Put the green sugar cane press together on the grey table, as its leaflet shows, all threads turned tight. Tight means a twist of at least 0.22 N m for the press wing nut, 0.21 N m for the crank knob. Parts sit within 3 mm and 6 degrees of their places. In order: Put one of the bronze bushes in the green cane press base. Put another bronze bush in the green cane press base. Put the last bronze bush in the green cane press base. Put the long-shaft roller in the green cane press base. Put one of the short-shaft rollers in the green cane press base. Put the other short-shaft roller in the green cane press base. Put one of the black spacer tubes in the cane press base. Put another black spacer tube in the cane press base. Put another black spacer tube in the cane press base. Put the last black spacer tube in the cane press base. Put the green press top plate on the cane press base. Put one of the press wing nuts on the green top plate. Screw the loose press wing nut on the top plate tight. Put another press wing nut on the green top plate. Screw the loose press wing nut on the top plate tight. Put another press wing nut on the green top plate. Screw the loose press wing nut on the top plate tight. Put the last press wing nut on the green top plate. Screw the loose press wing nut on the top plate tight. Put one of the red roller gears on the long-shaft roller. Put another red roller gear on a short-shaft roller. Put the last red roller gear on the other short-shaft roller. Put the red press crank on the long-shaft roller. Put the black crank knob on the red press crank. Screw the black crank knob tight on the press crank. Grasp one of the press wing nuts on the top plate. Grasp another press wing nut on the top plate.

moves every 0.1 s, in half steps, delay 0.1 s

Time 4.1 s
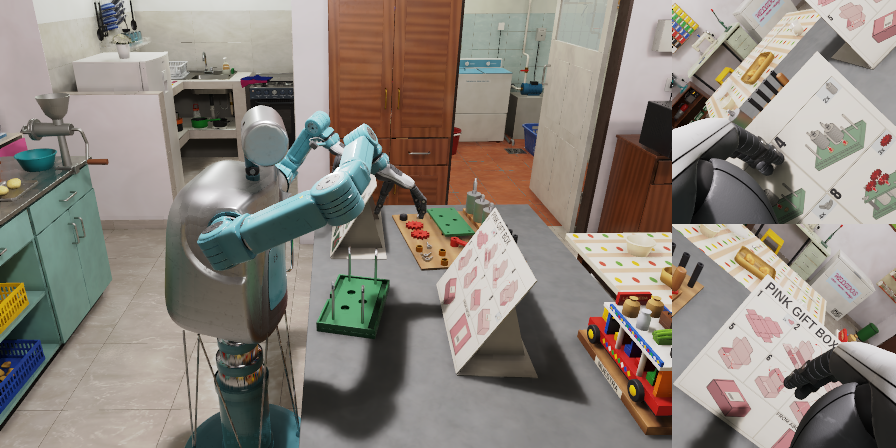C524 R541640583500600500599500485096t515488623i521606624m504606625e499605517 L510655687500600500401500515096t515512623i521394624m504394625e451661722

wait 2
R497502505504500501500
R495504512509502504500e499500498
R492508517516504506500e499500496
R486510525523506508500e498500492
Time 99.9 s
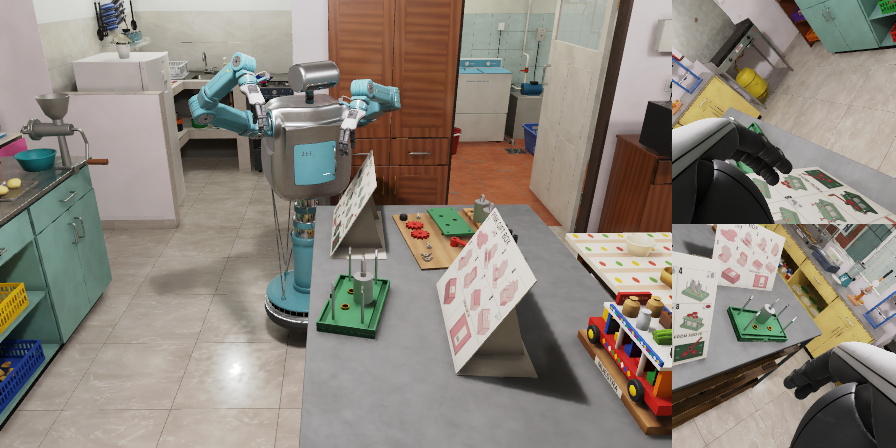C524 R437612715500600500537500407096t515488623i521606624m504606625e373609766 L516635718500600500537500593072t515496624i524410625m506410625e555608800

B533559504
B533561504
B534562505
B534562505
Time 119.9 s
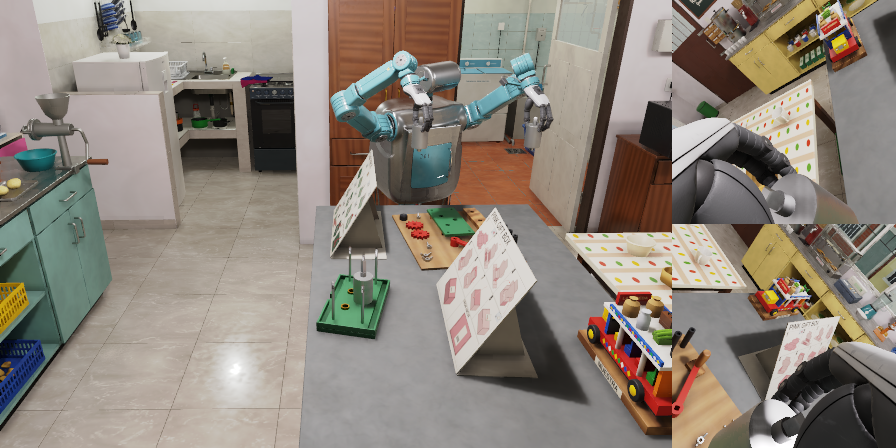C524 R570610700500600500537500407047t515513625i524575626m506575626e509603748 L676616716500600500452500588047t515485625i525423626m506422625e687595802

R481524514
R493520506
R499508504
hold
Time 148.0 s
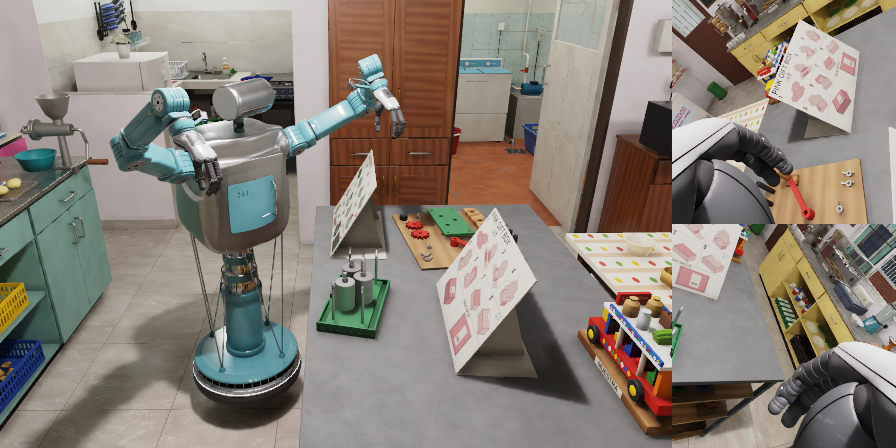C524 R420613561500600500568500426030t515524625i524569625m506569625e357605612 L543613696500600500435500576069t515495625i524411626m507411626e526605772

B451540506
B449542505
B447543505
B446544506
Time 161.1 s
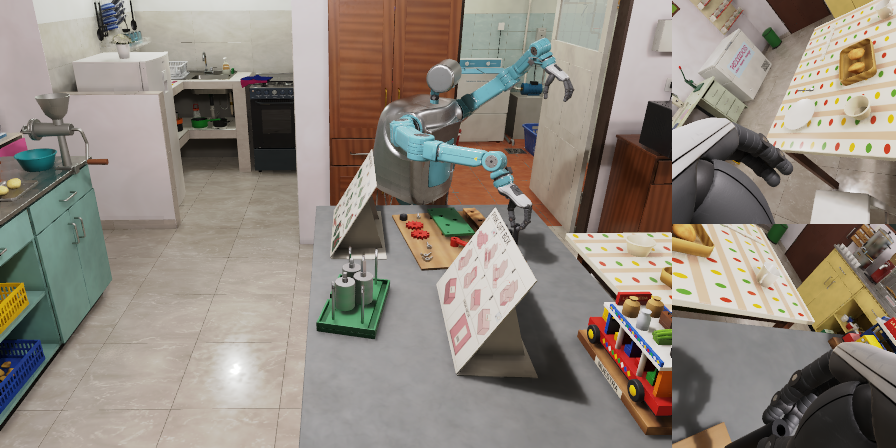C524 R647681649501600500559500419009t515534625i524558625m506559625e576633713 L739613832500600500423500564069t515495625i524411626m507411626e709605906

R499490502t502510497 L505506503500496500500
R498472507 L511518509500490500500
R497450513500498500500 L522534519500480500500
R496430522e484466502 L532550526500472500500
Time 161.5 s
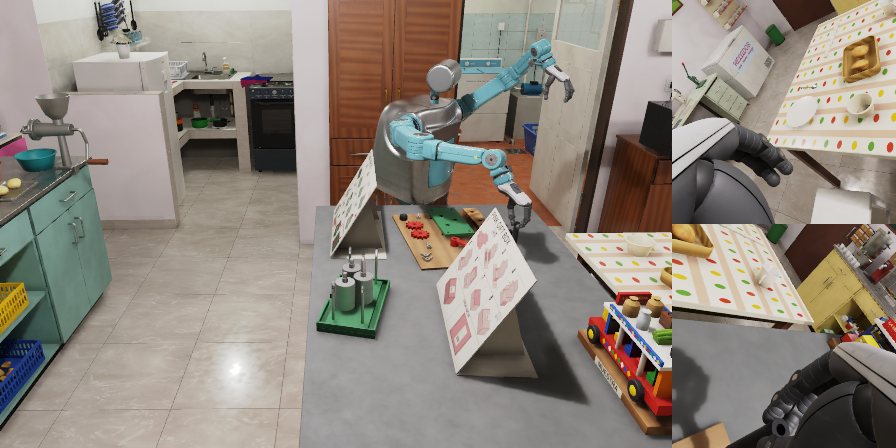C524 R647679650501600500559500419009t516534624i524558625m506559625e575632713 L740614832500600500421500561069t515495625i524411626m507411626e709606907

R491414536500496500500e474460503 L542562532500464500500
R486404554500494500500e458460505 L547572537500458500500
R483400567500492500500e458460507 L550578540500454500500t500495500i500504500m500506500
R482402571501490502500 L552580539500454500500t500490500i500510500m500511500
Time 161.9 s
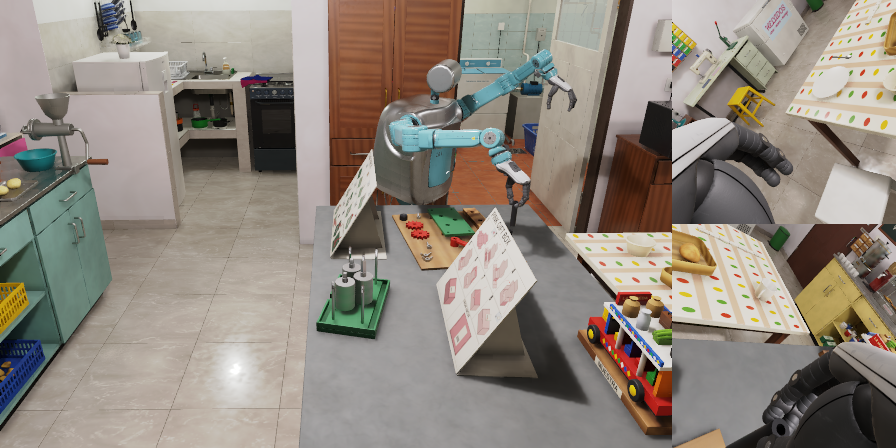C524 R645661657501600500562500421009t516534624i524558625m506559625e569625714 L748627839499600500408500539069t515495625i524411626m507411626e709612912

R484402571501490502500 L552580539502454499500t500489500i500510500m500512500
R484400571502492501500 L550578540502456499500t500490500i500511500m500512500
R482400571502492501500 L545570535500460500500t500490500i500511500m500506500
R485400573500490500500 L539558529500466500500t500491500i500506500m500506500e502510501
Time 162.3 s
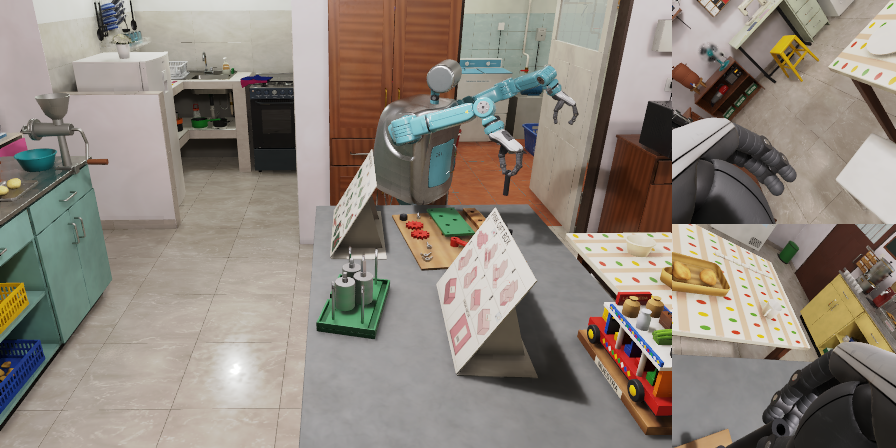C524 R641640673500600500567500425009t516534624i524558625m506559625e562617716 L760645848499600500400499505047t515485625i524422626m507424626e710619914

R484402571500490500500 L529542521501474498500t500497500i500505500m500504500
R482402571502490501500e499454519 L518526514499484498500t500497500
R482402571502492501500e504450522 L510516508500492500500t500496499i499505499m500503499
R486402568500492500500 Lt500498500i500501500m500501500
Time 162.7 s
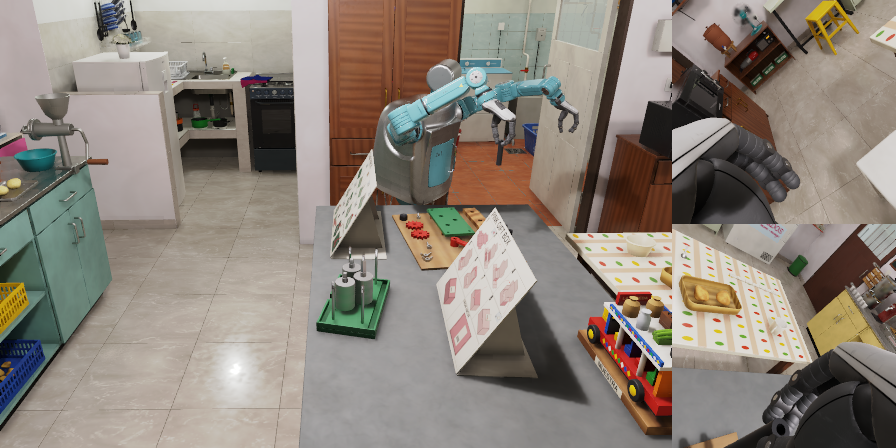C524 R637618688500600500572500430009t516534624i524558625m506559625e560609719 L766654853500600500401500485033t515478625i524430626m506430626e711622915

R486414562500492500500
R487430551501494502500 L498500501i500499500
R492448538501494502500
R494466524
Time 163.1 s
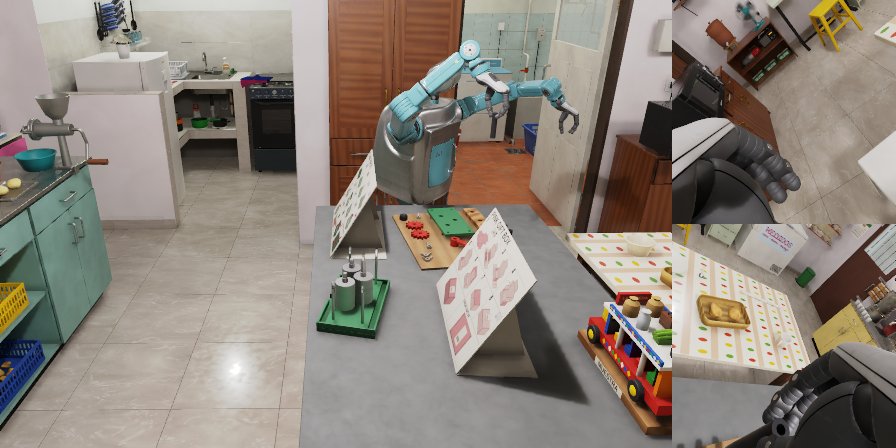C524 R634599701500600500575500434009t516534624i524558625m506559625e563600724 L767655853500600500401500484030t515476625i524431626m506431626e711622915

R495482514
R499492504
hold
hold
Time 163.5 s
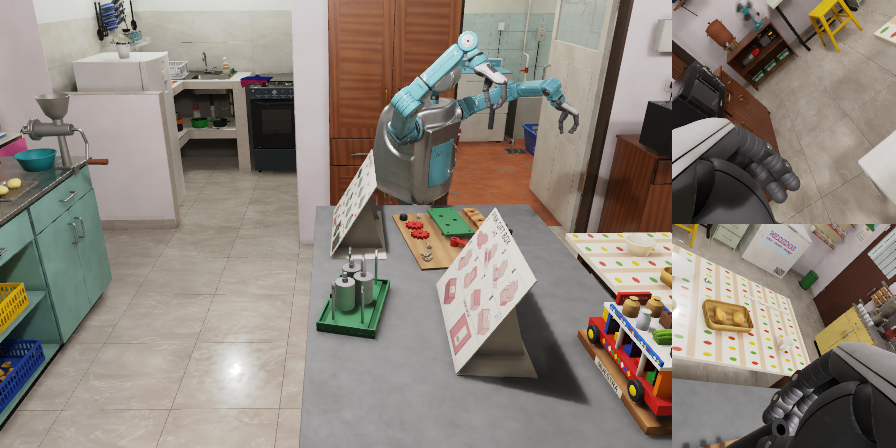C524 R633594705500600500577500436009t516534624i524558625m506559625e564597726 L767655853500600500401500484030t515476625i524431625m506431626e711622915

hold
hold
B500500499
B498498493
B496495480
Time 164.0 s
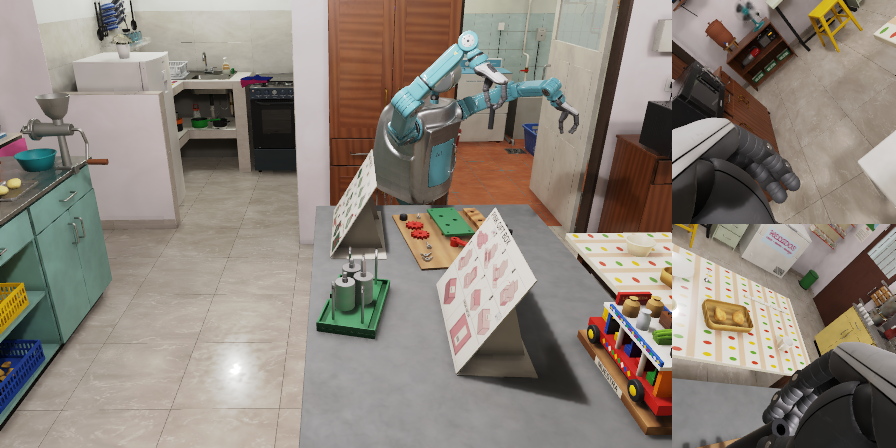C524 R633594705499600500576500435009t516534624i524558625m506559625e564597726 L767655853500600500401500485030t515476625i524431625m506431626e711622915

L498498499 B494491466
B492488454
B490486444
B489484436
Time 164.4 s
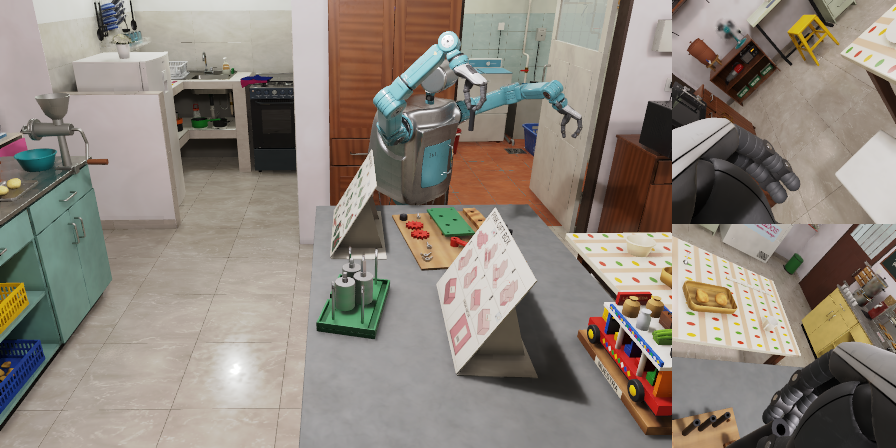C524 R611595700499600500568501427009t516534624i524558625m506559625e548597728 L761655831499600500400499496030t515476625i524431625m506431626e713622902

B487482431
B487482429
B487483429
B488483432
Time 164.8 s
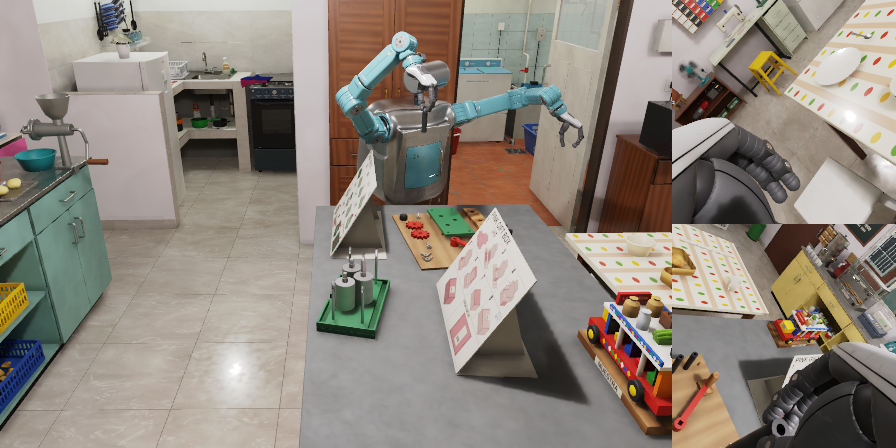C524 R569595697500600500551500414009t516534624i524558625m506559625e515597738 L744655793500600500402500518030t515476625i524431625m506431626e712622873

B489485439
B490487448
B492490459
B495493471
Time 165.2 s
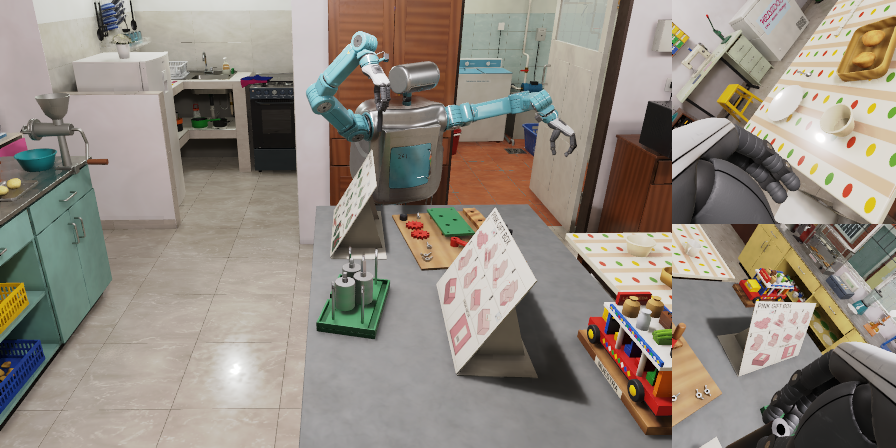C524 R534595702500600500535500406009t516534624i524558625m506559625e487597753 L724655765500600500406500535030t515476625i524431625m506431626e707622848

B498496485
B500498493
B500496488
B500492474
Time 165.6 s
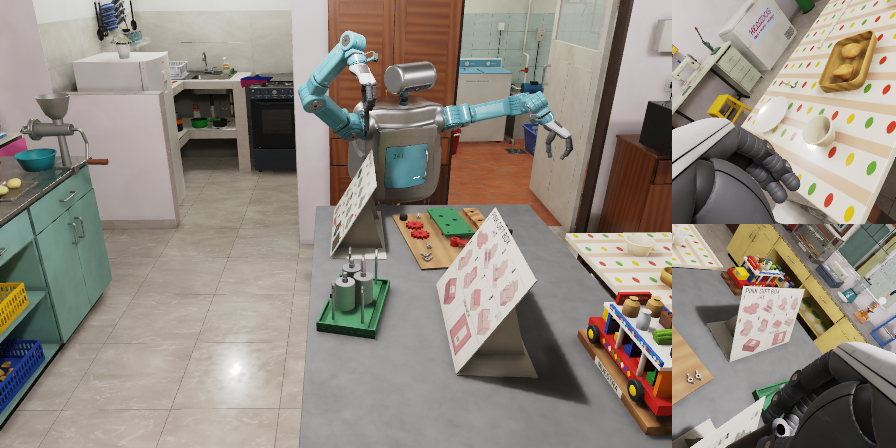C524 R526594704500600500530500405009t516534624i524558625m506559625e479597758 L718655758500600500408500540030t515476625i524431625m506431626e704622840

B499488460
B499484449
R498500501 B499482440
B499480433
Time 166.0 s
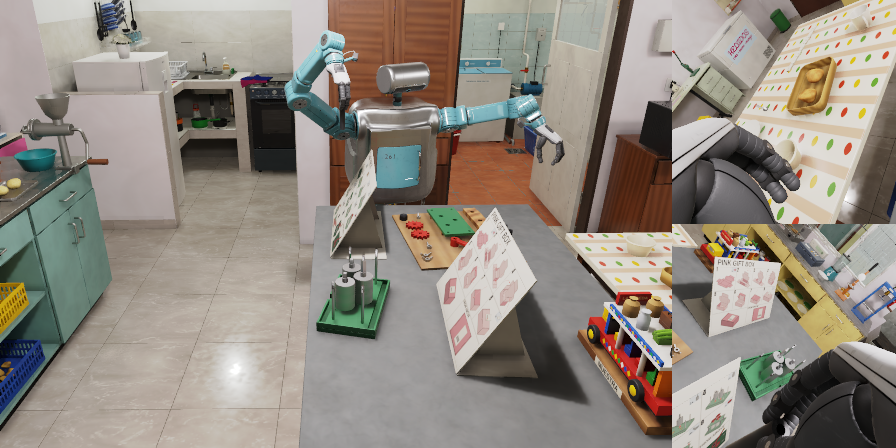C524 R502594709500600500517500401009t516534624i524558625m506559625e464597768 L699655737500600500414499552030t515476625i524431625m506431626e697622823

B498479429
B498478429
B498479431
B498481435
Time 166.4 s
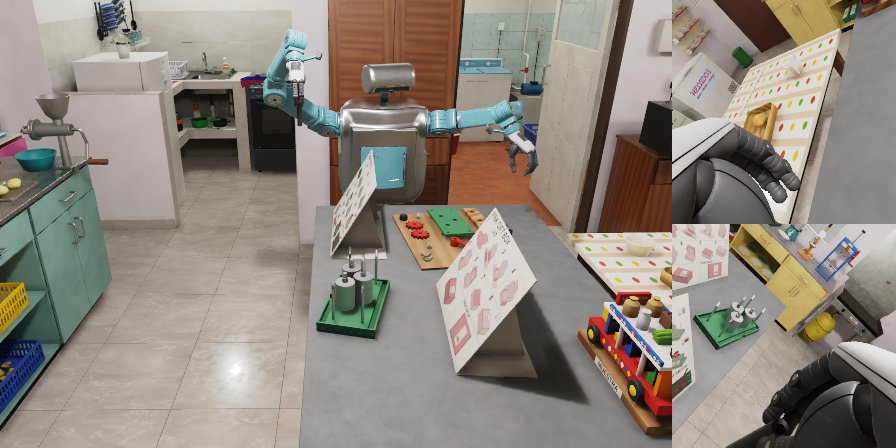C524 R464595725500600500495500400009t516534624i524558625m506559625e441597790 L662655709500600501428499569030t515476625i524431625m506431626e680622794

B499483442
B499486452
B499489464
B500493477
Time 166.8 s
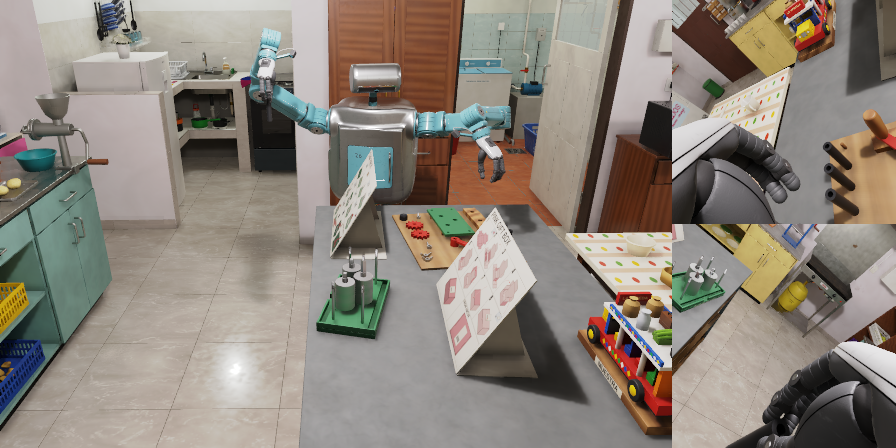C524 R437595743500600500478500402009t516534624i524558625m506559625e425597812 L631655693500600501440500580030t515476625i524431625m506431626e661622773

B500497490
hold
hold
hold
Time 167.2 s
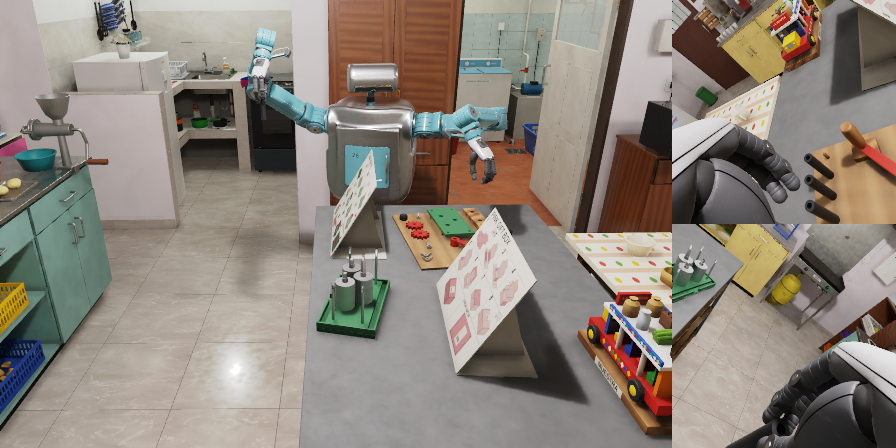C524 R434594746500600500476500403009t516534624i524558625m506559625e422597818 L625655691500600500443500582030t515476625i524431625m506431626e656622768

hold
L507510488
L518522474
L526534460
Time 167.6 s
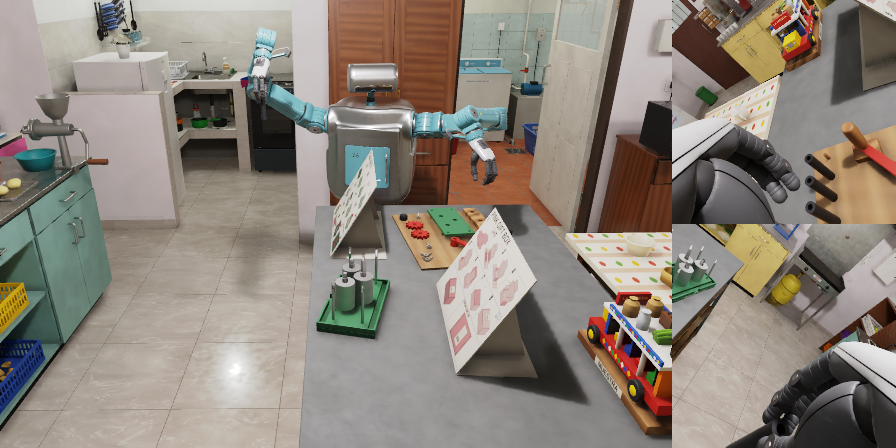C524 R434594746500600500476500403009t516534624i524558625m506559625e422597818 L626657690500600500443500582030t515476625i524431625m506431626e656622768

L533542447500498500500
L540552435
L546560427498498501500
L548562425
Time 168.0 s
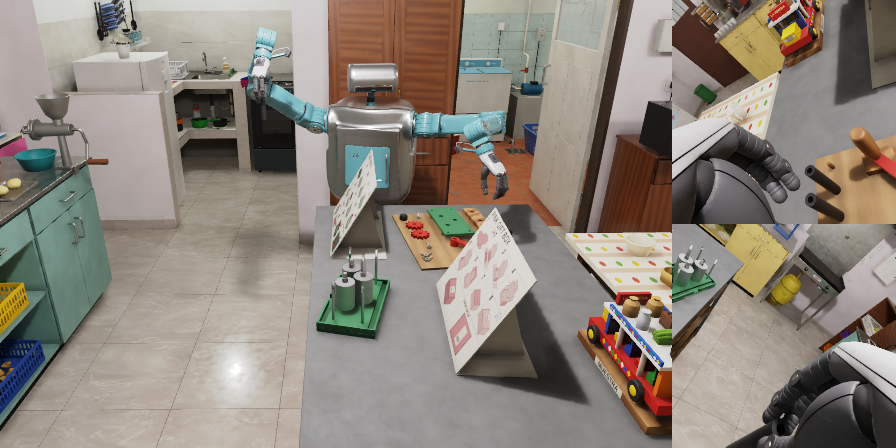C524 R434594746500600500476500403009t516534624i524558625m506559625e422597818 L634667678500600501442499581030t515476625i524431625m506431626e653624764

L546558427498498499500
L539550439
L530540452
L521528465498498501500
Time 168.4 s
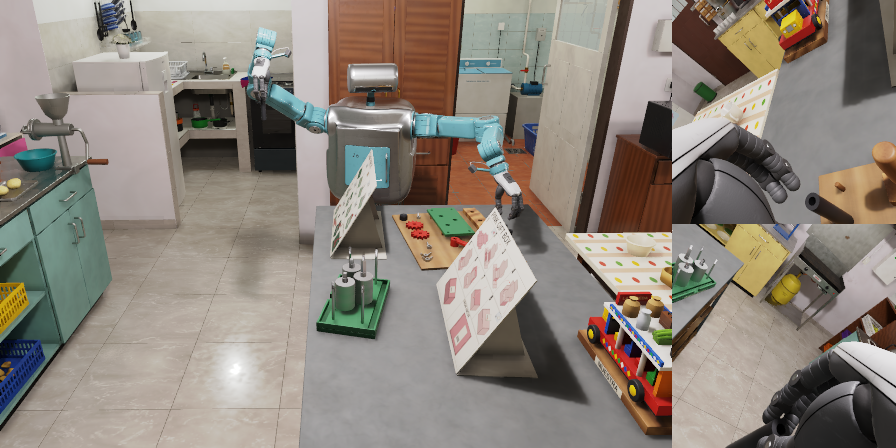C524 R434594746500600500476500403009t516534624i524558625m506559625e422597818 L643678663500600501441499581030t515476625i524431625m506431626e646628756

L513518478
L506508490
hold
hold
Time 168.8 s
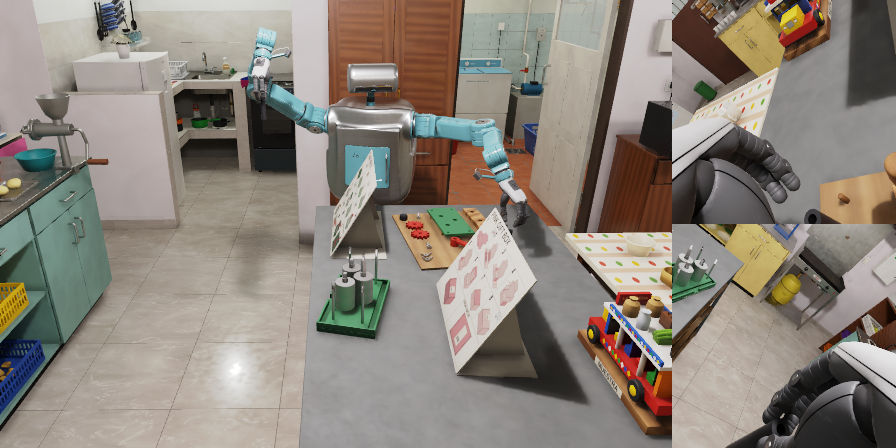C524 R434594746500600501476500403009t516534624i524558625m506559625e422597818 L646682659500600500440500580030t515476625i524431625m506431626e642631752

L502516499
L501534498500502500500e498504499
L501540498e498508501
L500532500
